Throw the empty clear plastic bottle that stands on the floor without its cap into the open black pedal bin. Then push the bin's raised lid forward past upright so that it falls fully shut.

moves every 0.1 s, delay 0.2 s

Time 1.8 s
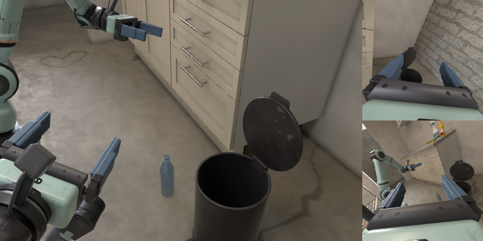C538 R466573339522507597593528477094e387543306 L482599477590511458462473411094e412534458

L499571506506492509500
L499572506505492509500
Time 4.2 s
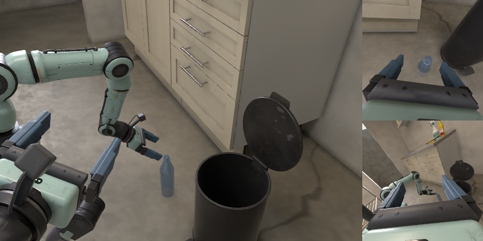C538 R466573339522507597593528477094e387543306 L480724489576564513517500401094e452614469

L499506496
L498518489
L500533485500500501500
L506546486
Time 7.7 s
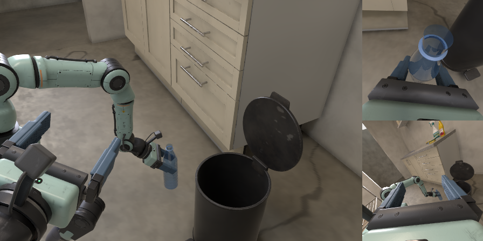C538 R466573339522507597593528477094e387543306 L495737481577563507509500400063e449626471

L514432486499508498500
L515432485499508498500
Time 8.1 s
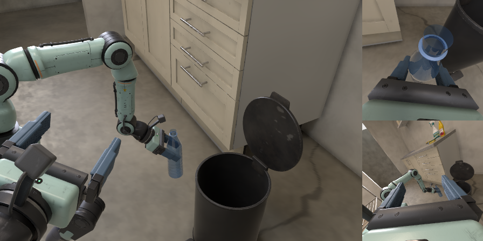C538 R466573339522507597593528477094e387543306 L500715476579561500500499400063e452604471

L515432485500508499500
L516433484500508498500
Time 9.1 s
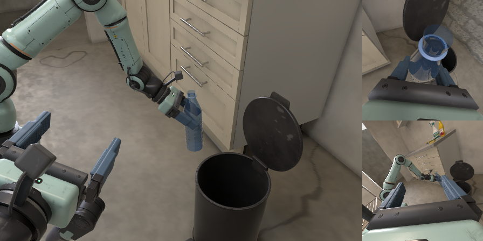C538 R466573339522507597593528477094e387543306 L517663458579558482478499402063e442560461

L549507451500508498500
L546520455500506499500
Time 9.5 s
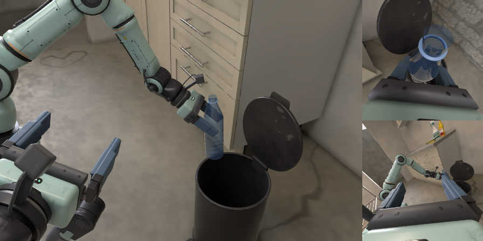C538 R466573339522507597593528477094e387543306 L533659442578557475469500405063e447562456

L521560479
L513566488
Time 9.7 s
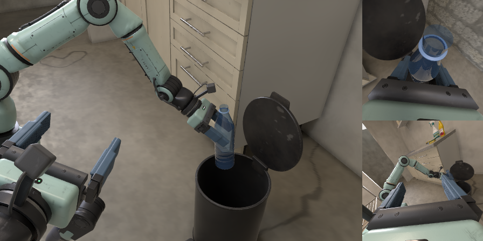C538 R466573339522507597593528477094e387543306 L540663435578556472466500406063e451569453

L507567493
L504562496
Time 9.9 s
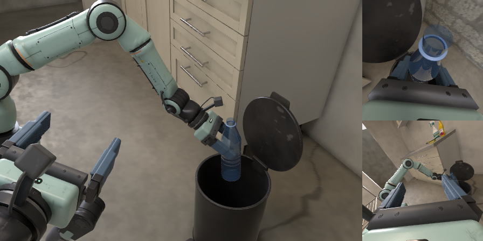C538 R466573339522507597593528477094e387543306 L544672430578556471465500406063e456578451

L501553498
L501538500
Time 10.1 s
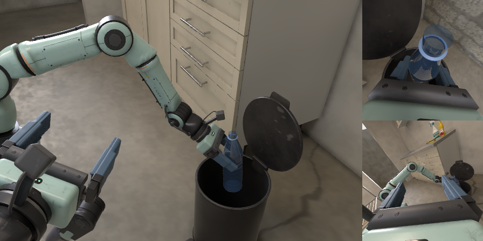C538 R466573339522507597593528477094e387543306 L546686428578556471465500406063e460593448

L500522500
hold
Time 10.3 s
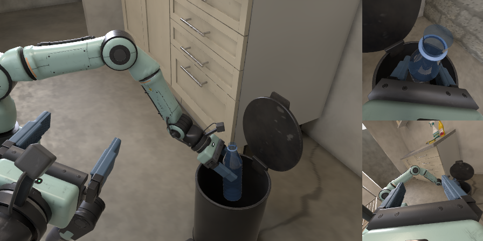C538 R466573339522507597593528477094e387543306 L546693428578556471465500406063e461597448

hold
hold
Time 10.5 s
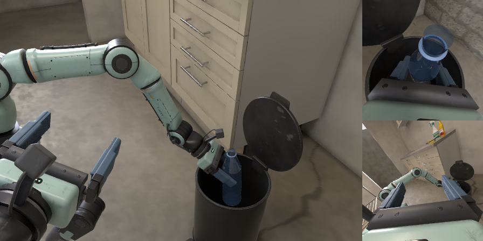C538 R466573339522507597593528477094e387543306 L547698428578556471465500406063e461602447

hold
L500500500500500500531
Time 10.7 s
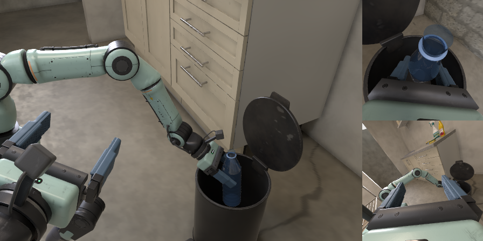C538 R466573339522507597593528477094e387543306 L547699428578556471465500406063e461602447

hold
hold
hold
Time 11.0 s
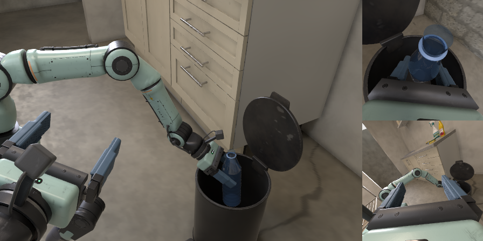C538 R466573339522507597593528477094e387543306 L547699428578556471465500406071e461602447

L500492501500499500500
L500478502500497499500
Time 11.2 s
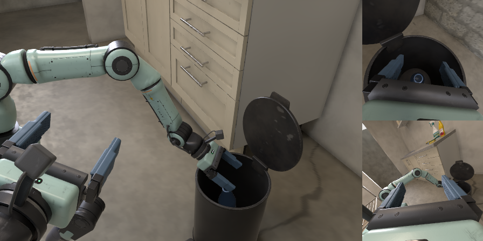C538 R466573339522507597593528477094e387543306 L547699428578556471465500406094e461602447

L500461507500495499500
L499447514499493498500
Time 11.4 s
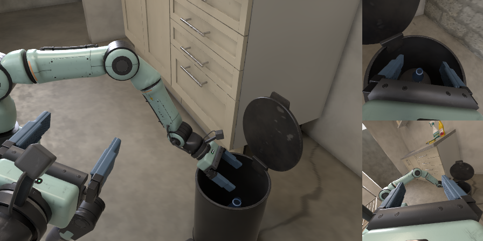C538 R466573339522507597593528477094e387543306 L547698428578556471465500406094e461602447

L498441524499491498500
L496440532499491497500
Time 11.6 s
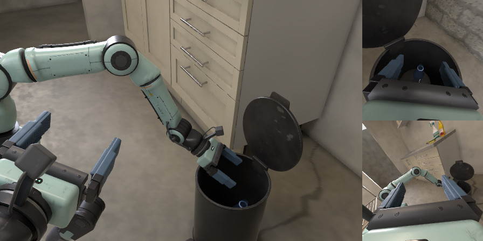C538 R466573339522507597593528477094e387543306 L546693429579555473468500405094e461597447

L495443541500490497500
L494447548500490497500
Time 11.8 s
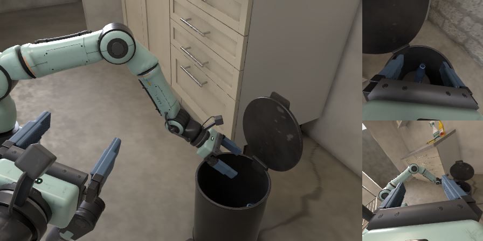C538 R466573339522507597593528477094e387543306 L546683432581554476472500404094e459588448

L493451553500490498500
L493454555500491498500
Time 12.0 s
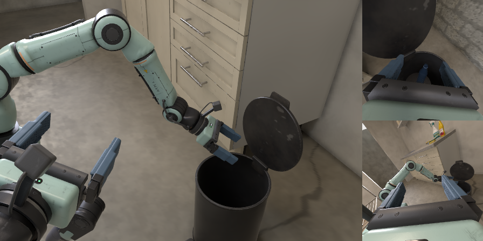C538 R466573339522507597593528477094e387543306 L546673438583552481477500403094e457579450

L493455556500491498500
L493455556499491497500
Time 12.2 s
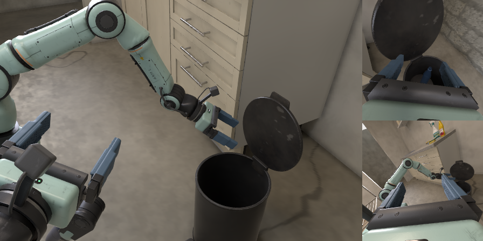C538 R466573339522507597593528477094e387543306 L545665447585551486483500401094e453573452

L493457552499491497500
L493462547500492497500
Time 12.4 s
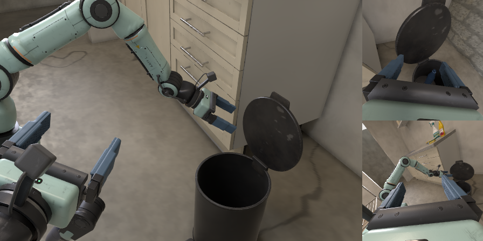C538 R466573339522507597593528477094e387543306 L544657456586550490488500401094e450567455

L495471535500494498500
L497483521500496499500
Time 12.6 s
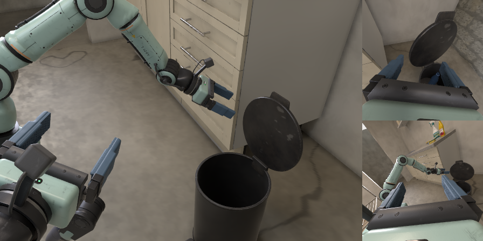C538 R466573339522507597593528477094e387543306 L543650465587549494494500400094e446563458

hold
hold
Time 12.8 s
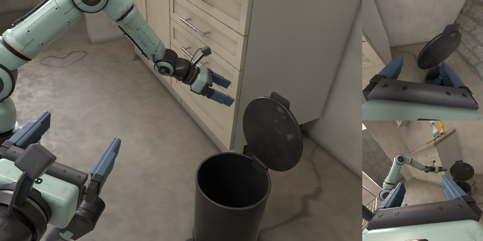C538 R466573339522507597593528477094e387543306 L542644472588547498498500400094e443560459

hold
hold
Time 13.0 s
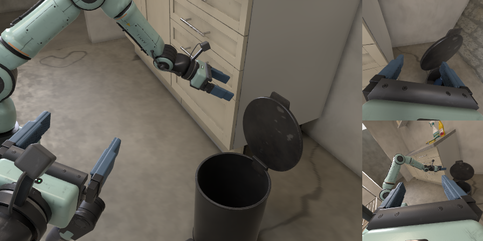C538 R466573339522507597593528477094e387543306 L542642474588547499499500400094e442559460

L511500508
L524499517
L538498527
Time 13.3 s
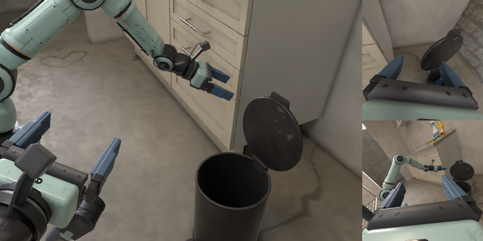C538 R466573339522507597593528477094e387543306 L542642474588547499500500400094e442559459

L545497532
L546496533
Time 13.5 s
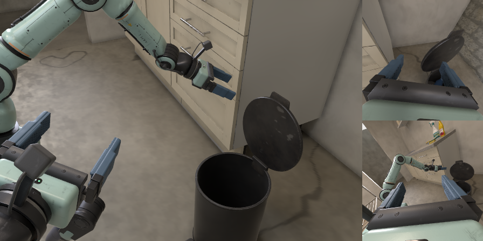C538 R466573339522507597593528477094e387543306 L545642476588547499499500400094e444561460

L543496533
L536500526
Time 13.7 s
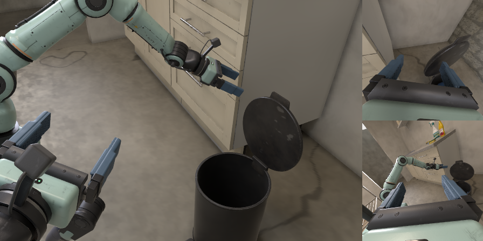C538 R466573339522507597593528477094e387543306 L552642481588547499499500400094e446566463

L529504517
L522510504501499500500
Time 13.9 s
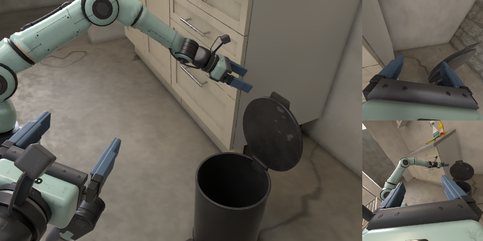C538 R466573339522507597593528477094e387543306 L560641486588547499499500400094e448574466

L517513495
L513515489
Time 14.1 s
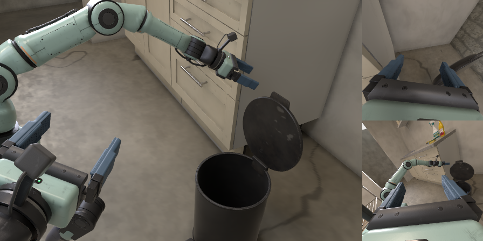C538 R466573339522507597593528477094e387543306 L565642490588547499499500400094e451581467

L511516488
L508516485
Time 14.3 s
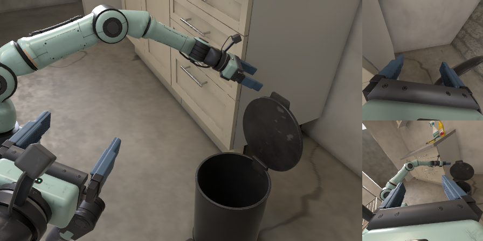C538 R466573339522507597593528477094e387543306 L568644489588547500500500400094e453585465

L504515484
L495511482e499493500
